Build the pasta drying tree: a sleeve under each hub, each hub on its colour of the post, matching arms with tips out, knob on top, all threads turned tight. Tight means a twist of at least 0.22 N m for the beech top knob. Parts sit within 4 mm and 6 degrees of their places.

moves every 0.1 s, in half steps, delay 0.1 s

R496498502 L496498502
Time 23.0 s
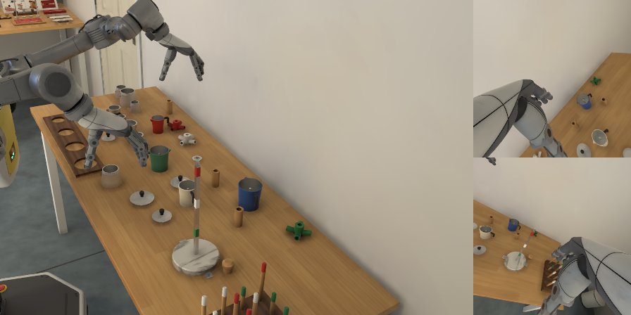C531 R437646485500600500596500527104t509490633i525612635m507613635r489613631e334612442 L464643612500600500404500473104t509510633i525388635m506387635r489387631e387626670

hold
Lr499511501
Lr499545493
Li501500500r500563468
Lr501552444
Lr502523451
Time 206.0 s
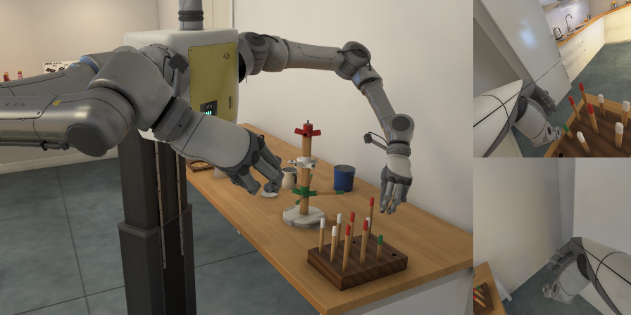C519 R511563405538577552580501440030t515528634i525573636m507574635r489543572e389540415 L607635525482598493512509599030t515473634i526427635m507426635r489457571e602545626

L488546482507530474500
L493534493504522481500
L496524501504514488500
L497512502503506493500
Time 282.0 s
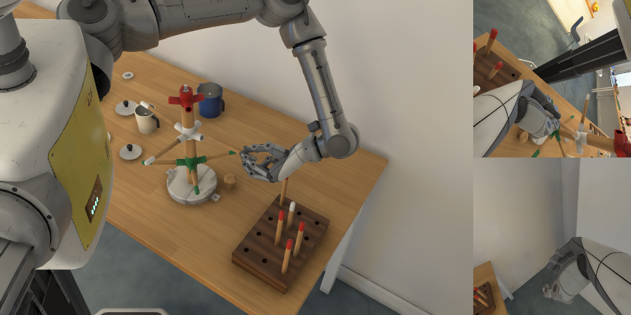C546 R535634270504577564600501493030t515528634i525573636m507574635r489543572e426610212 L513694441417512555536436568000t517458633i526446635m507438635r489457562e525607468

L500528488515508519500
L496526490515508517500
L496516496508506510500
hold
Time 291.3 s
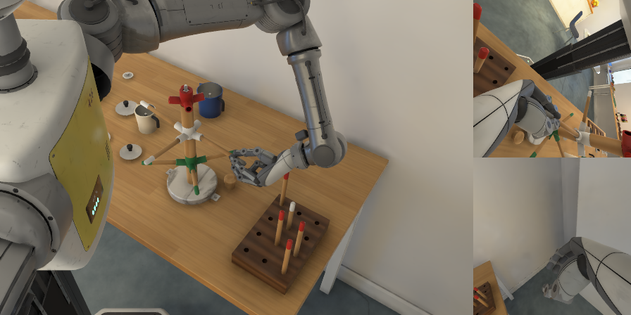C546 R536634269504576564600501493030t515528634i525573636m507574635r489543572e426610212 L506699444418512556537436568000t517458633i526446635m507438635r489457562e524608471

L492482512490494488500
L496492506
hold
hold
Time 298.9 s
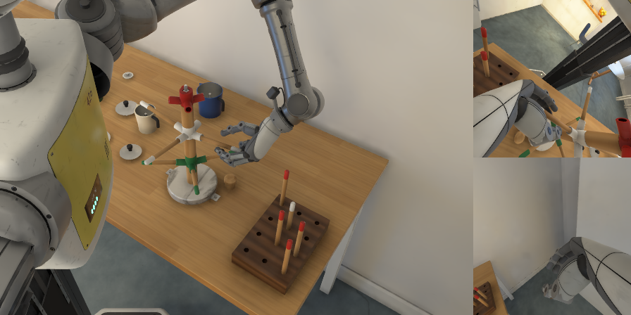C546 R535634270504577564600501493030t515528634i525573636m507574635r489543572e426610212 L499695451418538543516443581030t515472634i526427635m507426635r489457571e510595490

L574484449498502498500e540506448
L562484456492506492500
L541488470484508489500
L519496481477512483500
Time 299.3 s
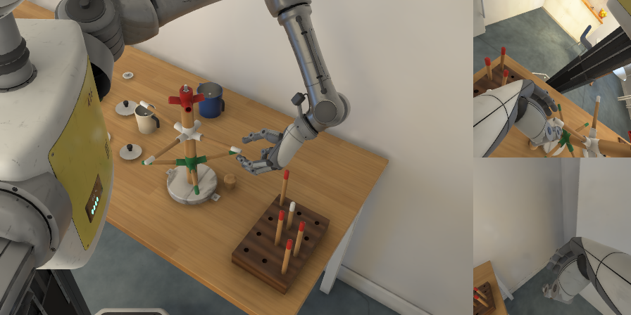C546 R536634269504577564600501493030t515528634i525573636m507574635r489543572e427610212 L513692442420541543516444582030t515472634i526426635m507426635r489457571e516596482

L508502490473514479500
L508506488471516477500
L513510483471516479500
L517514479471518479500e498508504
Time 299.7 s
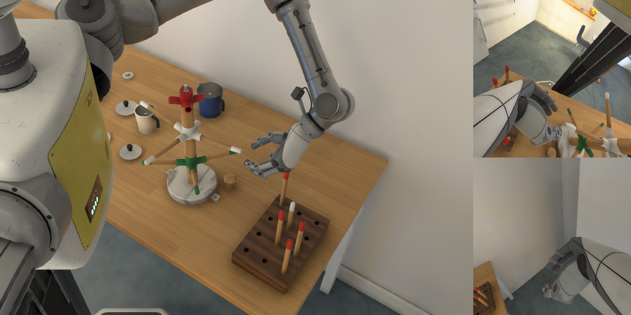C546 R535634270504577564600501493030t515528634i525573636m507574635r489543572e426610212 L517693439431559542517457589030t515472634i526426635m507426635r489457571e514595485

L521516477473518477500
L525518475473518477500
L525518475473518477500
L527518477473518477500
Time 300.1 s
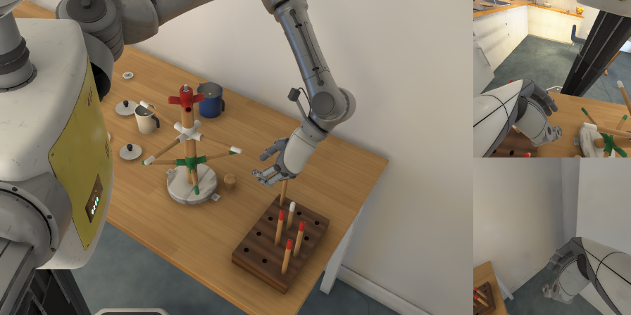C546 R535634269504577564600501493030t515528634i525573636m507574635r489543572e426610212 L523697433446576537524472593030t515472634i526426635m507426635r489457571e514597486

L529518479473520477500
L533518479475520477500
L533518479475520477500
L533516481475520475500e500518502
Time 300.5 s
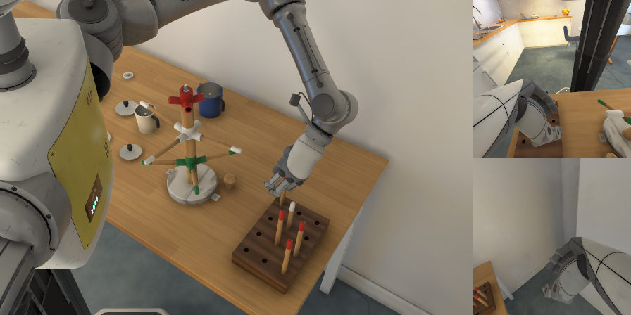C546 R535634270504577564600501493030t515528634i525573636m507574635r489543572e426610212 L530702428464589528533484593030t515472634i526426635m507426635r489457571e513601487

L531516485473520475500e496518506
L532514489475518475500
L526514495475518477500
L520508497477518479500
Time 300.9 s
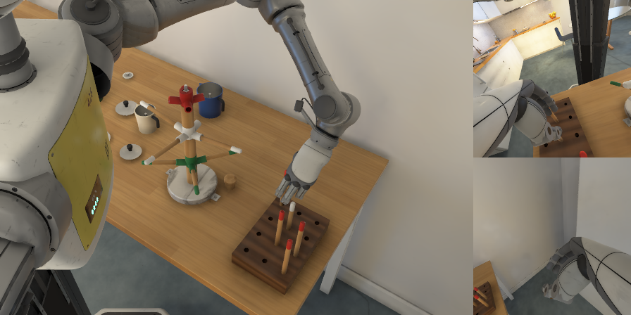C546 R535634269504577564600501493030t515528634i525573636m507574635r489543572e426610212 L538706423484597515544494589030t515472634i526426635m507426635r489457571e512605488

L510508502479516481500
L504506502485512485500
L500504502490508490500
hold
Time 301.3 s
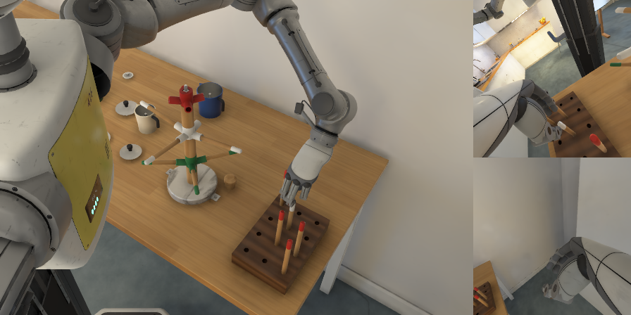C546 R535634270504577564600501493030t515528634i525573636m507574635r489543572e426610212 L542708422498600502554499584030t515472634i526426635m507426635r489457571e509608492

hold
hold
L500520496500500498500t500498500i500502500m500504500
L504542492498500496500t501496500i500503500m500505500
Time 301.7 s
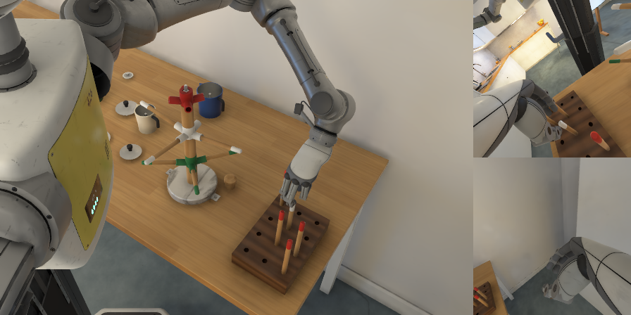C546 R535634269504577564600501493030t515528634i525573636m507574635r489543572e426610212 L542708422500600500555500583030t515472634i526426635m507426635r489457571e508609492

L502556494i500503501m500505500e513534481
L502554498t500497501i500503501m500505500
L500548500500500498500t500497500i500504500m500505500
L498540500t501497500i500506500m500505500
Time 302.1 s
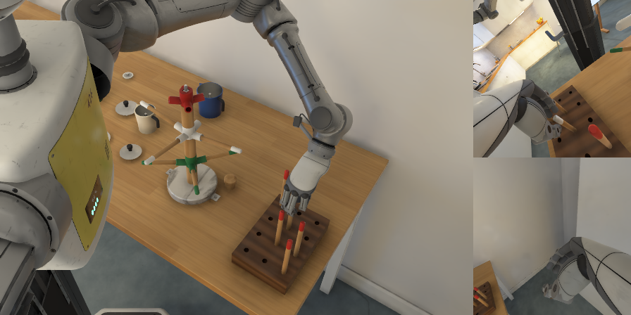C546 R535634270504577564600501493030t515528634i525573636m507574635r489543572e427610212 L543718421501600499555500583022t515468634i526430636m507432635r489457571e510615489

L496526502t501495500i500506500m500505500
Li500506500m500505500
Lt501496500i500506500m500505500
Lt501496500i500506500m500505500
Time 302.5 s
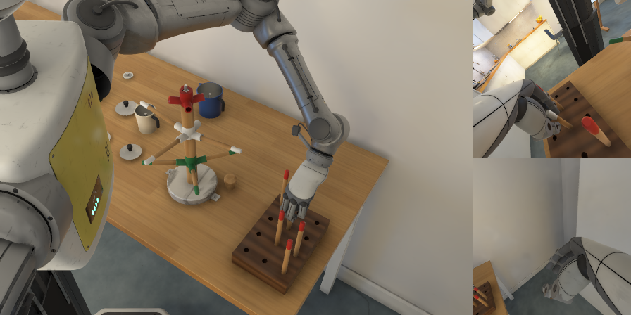C546 R535634270504577564600501493030t515528634i525573636m507574635r489543572e426610212 L543724421502600499555500583010t516464634i526437636m507439636r489457571e511620488

L498500502t500499500i500502500m500501500
Lt500494498i499503498m499502498
Lt501488496i498506497m499503497r500500497
Lt501486495i498508497m499505497
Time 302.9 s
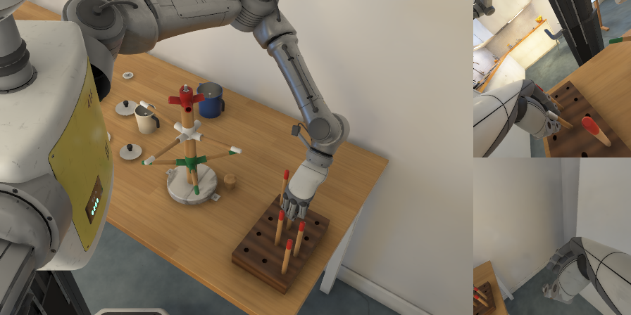C546 R535634269504577564600501493030t515528634i525573636m507574635r489543572e427610212 L543724421502600499555500583006t516462634i526439636m507442635r489457571e511620488

L498484502t501488496r500500497
L496456502t501489496i498510496r500500497
L496418502t500489497r500500497e495448514
L496386502t500489497r500499497e489422522
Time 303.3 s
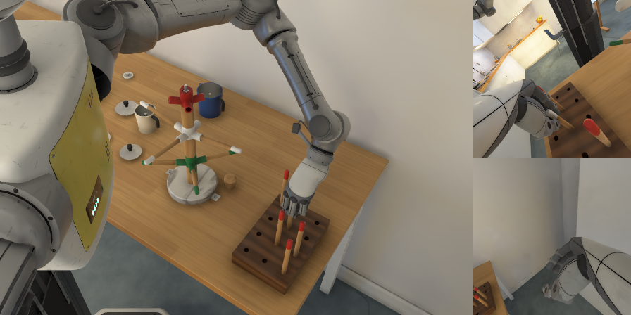C546 R535634270504577564600501493030t515528634i525573636m507574635r489543572e427610212 L543721421502600499555500583001t517460633i526438636m506447632r489457567e510617489

L496368504500496500500t500489496r500499497e483416525
L492366506500490500500t500489496r500499497e473418529
L485368523500478498500t500490496r500499497e452416542
L470380549500460500500t500490497e418418561
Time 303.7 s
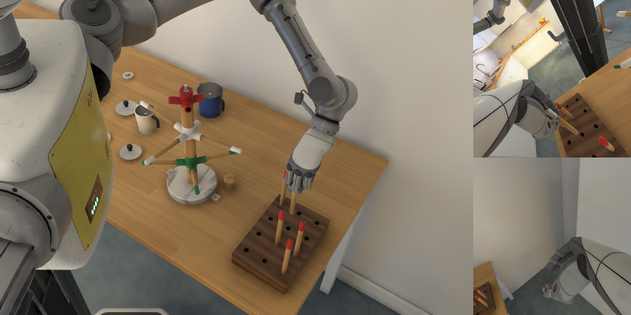C546 R535634269504576564600501493030t515528634i525573636m507574635r489543572e426610212 L543696421503600500553499585000t517459633i526438636m506447632r489455563e506600495

L455396576500448506500t500490497r500499498e391428572
L445408594500444512500t500490497r500499499e376438569
L442422606499446518500t500490496i498511496m500501500r500499499e374452559
L442436614499448524500t500490496e374464549
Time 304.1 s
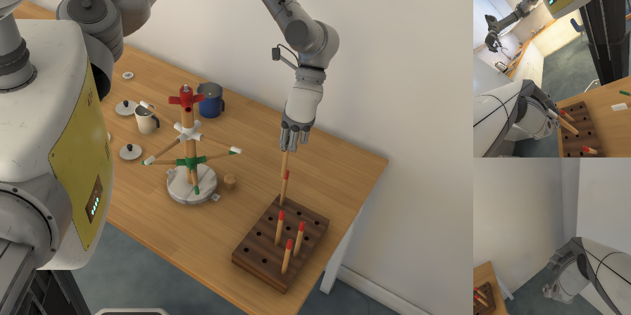C546 R535634270504576564600501493030t515528634i525573636m507574635r489543572e426610212 L535673434500600501523499597000t517459634i526438636m506447632r489454560e484584509

L442450616499448530500t500490496e383476536
L444464616499448536500t500490497e397484526
L448478612499450540500t500490497e417488517
L450490608502450542500t500490497
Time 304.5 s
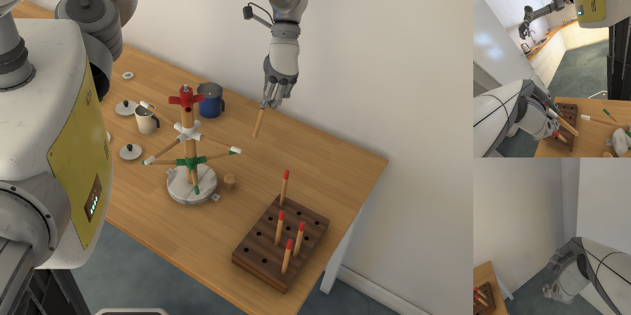C546 R535634270504577564600501493030t515528634i525573636m507574635r489543572e427610212 L522662457482598496486501599000t517459633i527438636m506448632r489454560e459578517

L456500600502452544500t500490497
L459510594504454544500t500490497
L463518583504456546500t501490497
L467526577504456546500t501490497
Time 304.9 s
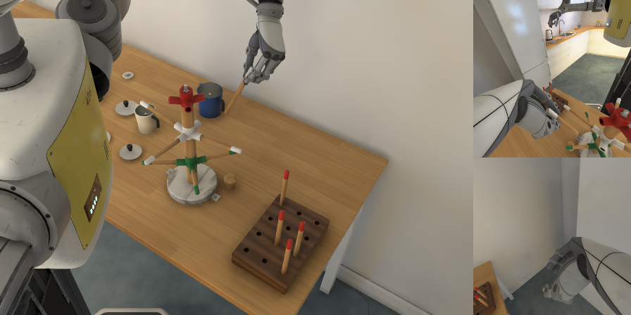C546 R535634270504577564600501493030t515528634i525573636m507574635r489543572e427610212 L512661477457589486454492588000t517459633i527438636m506448632r489454560e448578518

L471532569506456546500
L472536563508458548500
L474540557508460548500
L478542551510460548500
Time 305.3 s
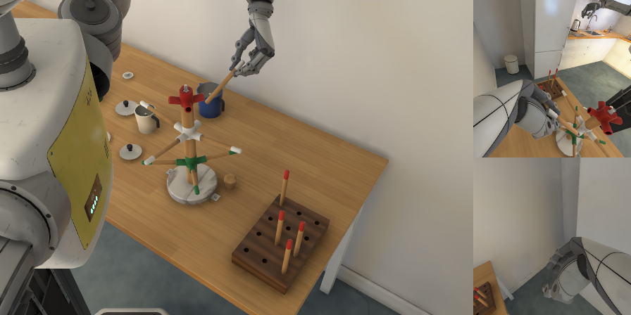C546 R535634270504577564600501493030t515528634i525573636m507574635r489543572e427610212 L505667491437572471435471570000t517459634i527438636m506448632r489454560e448580519

L480544545510462548500
L481544539512462548500e544518496
L483546535512462548500e544520494
L487544531514464546500
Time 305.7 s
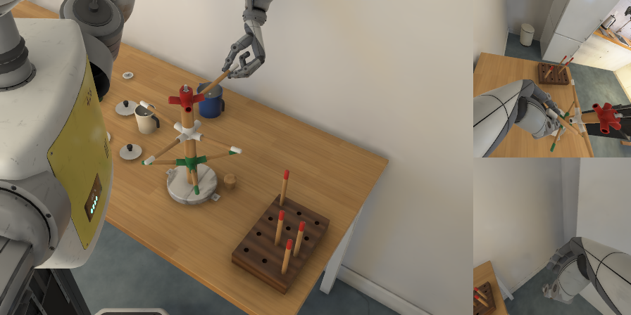C546 R535634270504577564600501493030t515528634i525573636m507574635r489543572e427610212 L500675499426549454433444548000t517459634i527438636m506448632r489454560e455584519

L485544525514464548500t501490497i496512496
L485542521516466547500
L487542519518466547500
L487540517518466547500
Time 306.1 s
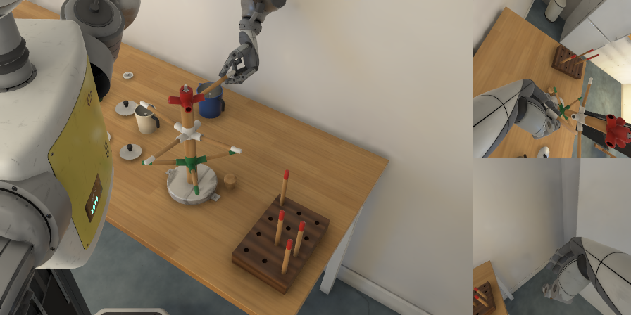C546 R535634270504577564600501493030t515528634i525573636m507574635r489543572e427610212 L498684504427529438447419526000t517460634i526439636m506448632r489454560e464590518

L488536512518466547500
L488534508520466547500
L490530506522468549500e520530495
L488526504522468549500e514530497
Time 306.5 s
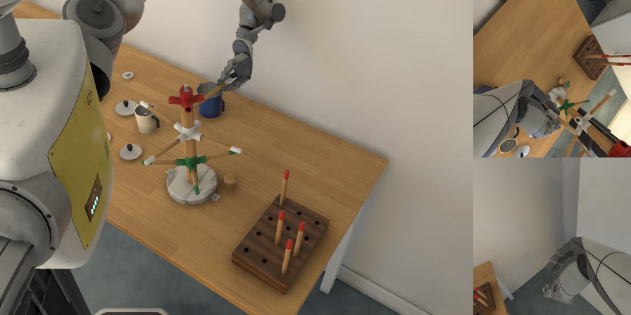C546 R535634270504577564600501493030t515528634i525573636m507574635r489543572e427610212 L496691507437513423474404505000t517460634i526439636m506448632r489454560e470596517

L488522502522470547500e510526498
L490518500524472545500e518518495
L492512498522474541500
L494506496517480533500
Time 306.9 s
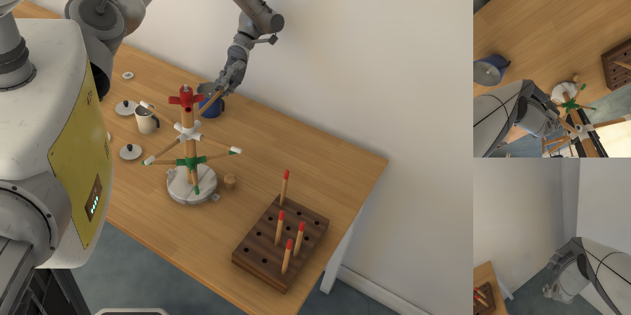C546 R535633270504577564600501493030t515528634i525573636m507574635r489543572e427610212 L495696507452506413510401488000t517460634i526439636m506448632r489454560e473601516

L494502496513486526500e504506498
L494502496511488518500
L494500498508492512500
hold
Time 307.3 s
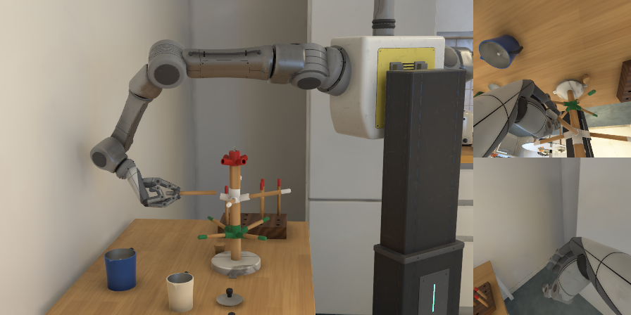C510 R641531789442577473459501591030t515528634i525573636m507574635r489543572e743508720 L453595640599507510503407537000t517460634i526439636m506448632r489454560e454499617

hold
hold
hold
Lt501489497
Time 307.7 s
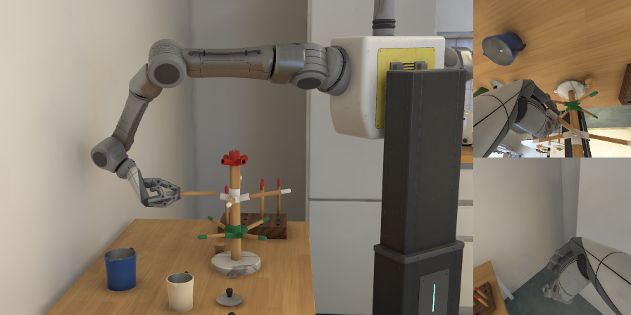C510 R641531789442577473459501591030t515528634i525573636m507574635r489543572e743508720 L453595640599508512502408540000t517460634i526439636m506448632r489454560e454499618

L503498499t501489497
L504498500t501489496
Lt501489496
Lt501489496
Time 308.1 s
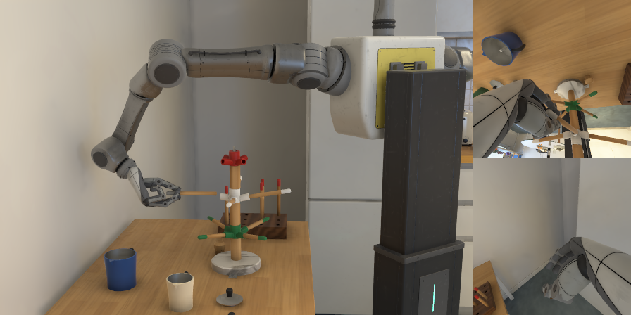C510 R641531788442577473459501591030t515528634i525573636m507574635r489543572e743508720 L453595640599508511502408539000t517460634i526439636m506448632r489454560e454499618

Lt500489497
Lr500502501
hold
hold
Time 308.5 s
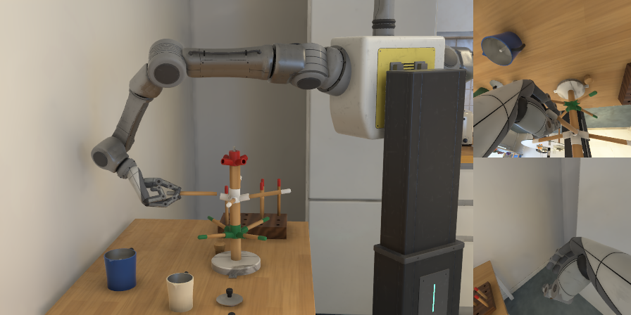C510 R641531789442577473459501591030t515528634i525573636m507574635r489543572e743508720 L453595640599508511503408539000t517460634i526439636m506448632r489455561e454499617

Lr500502501
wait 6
L505500494
L512500488500502500500
L514502485499502502500
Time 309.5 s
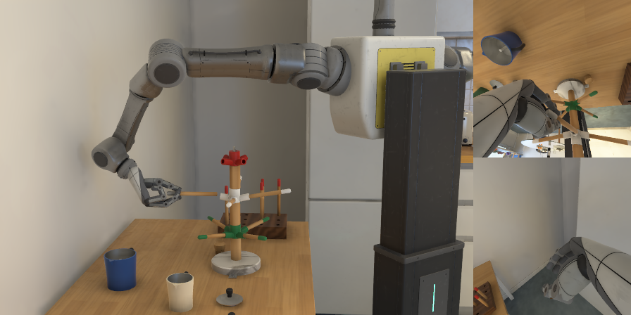C510 R641531789442577473459501591030t515528634i525573636m507574635r489543572e743508720 L454595640599508511503408539000t517460634i526439636m506448632r489457562e454499617

L513500487499502502500
L512500490
L512502495
L511502496499502502500
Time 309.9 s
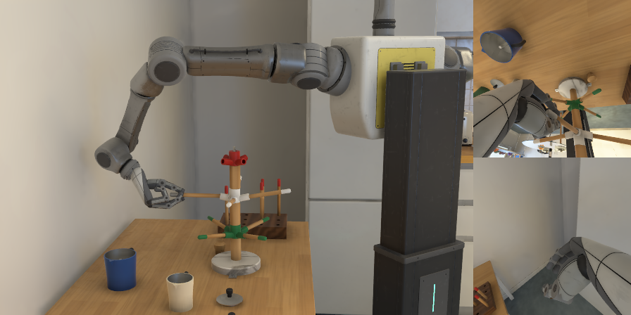C510 R641531788442577473459501591030t515528634i525573636m507574635r489543572e743508720 L456596638599508510504408540000t517460634i526439636m506448632r489457562e454498615

L509498500498506504500
L507490512499514511500
L508482524498520517500
L513476529497522519500
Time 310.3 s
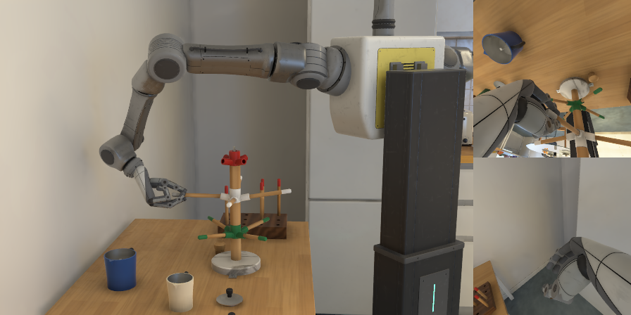C510 R641531788442577473459501591030t515528634i525573636m507574635r489543572e743508720 L457595639599513503511409540000t517460634i526439636m506448632r489457562e454496615

L513480524497520514500
L509488513498512508500
hold
hold
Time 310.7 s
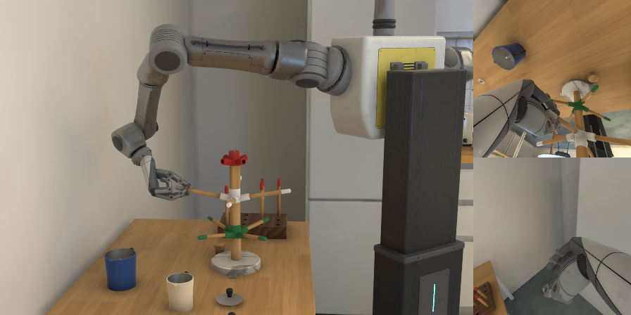C510 R641531789442577473459501591030t515528634i525573636m507574635r489543572e743508720 L459592643597522492523411540000t517460634i526439636m506448632r489457562e455490614

hold
L501498498500500500500
hold
L510498503500502500500
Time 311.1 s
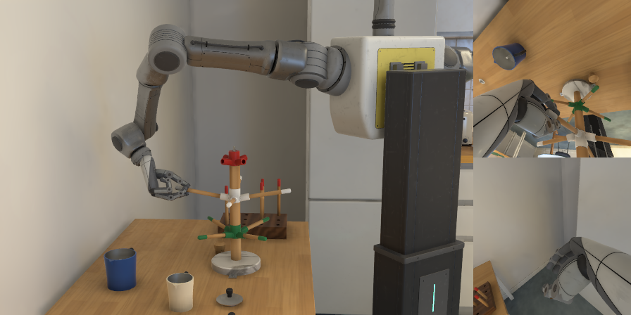C510 R641531788442577473459501591030t515528634i525573636m507574635r489543572e743508720 L459592643597522492523411540000t517460634i526439636m506448632r489457562e455490614

L522500504499504502500
L527502504499506502500
L525502499
L517502497
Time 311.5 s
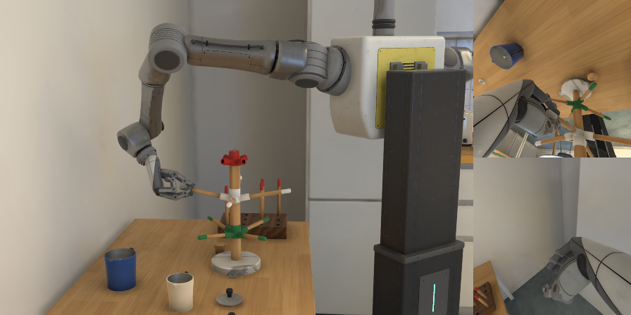C510 R641531789442577473459501591030t515528634i525573636m507574635r489543572e743508720 L463593644597523489525412540000t517460634i526439636m506448632r489457562e455489614

hold
hold
hold
L508500497
L510500498
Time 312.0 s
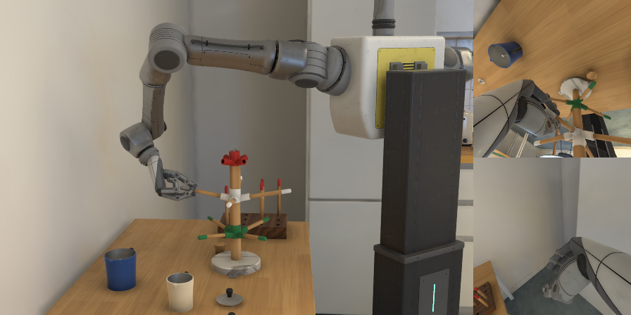C510 R641531789442577473459501591030t515528634i525573636m507574635r489543572e743508720 L464593644597522489525412540000t517460634i526439636m506448632r489457562e455489614

L508500497
hold
hold
L505498498t501495499i499506498r500501501
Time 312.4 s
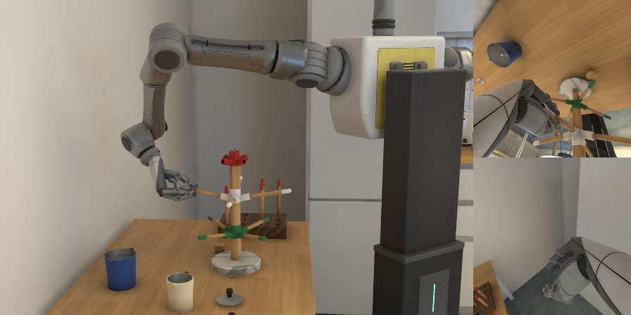C510 R641531789442577473459501591030t515528634i525573636m507574635r489543572e743508720 L465593644597523489525412540000t517460634i526439636m506448632r489457562e455489613

Lt500499500i500501500r500501500
Lt500501500i500499500m500499500r500499500
Lr500499499
Lt500501499i500499499m500498500
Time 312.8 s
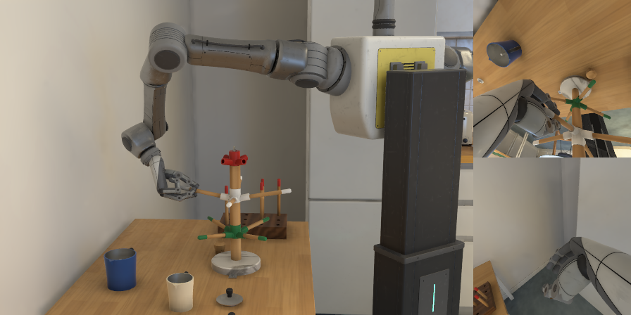C510 R641531789442577473459501591030t515528634i525573636m507574635r489543572e743508720 L465593644597522489525412540003t517462635i526437636m506448632r489457562e455489613

Lm500498500
Lt499505500i499495500m500494501r500500501
Lt499507500i499492500m500487502r500500505
Lt498510500i500491500m501484502r500500507
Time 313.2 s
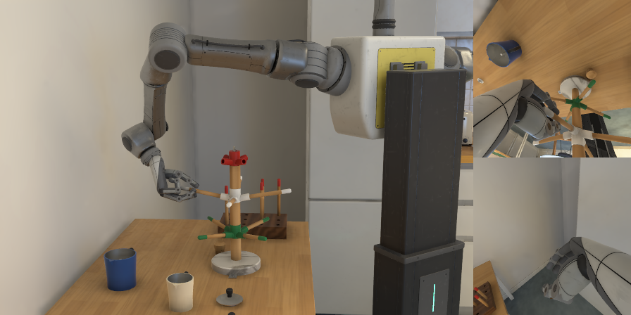C510 R641531789442577473459501591030t515528634i525573636m507574635r489543572e743508720 L465593644597522489525412540010t516465634i526434636m506443633r489457562e455489613

Lt499507500m501487502r500500506
Lm501492501r500500505
Lt500501500
hold
